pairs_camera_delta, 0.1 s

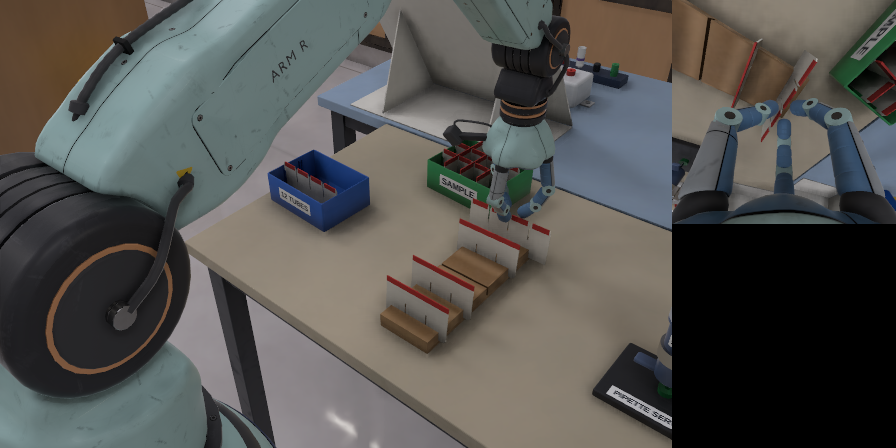R 258 -24 957, 7 80 60, 69 -47 55, 17, tips 0 -16 147, 14 9 146, -14 9 146. Camera 644, -6 -80 -60

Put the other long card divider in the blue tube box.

position x=+0 y=+7 z=+4 grip=-9 thumb thumb_x=+0 thumb_y=+5 thumb_z=+0 index index_x=-4 index_y=-3 index_z=+0 middle middle_x=+4 middle_y=-3 middle_z=+0
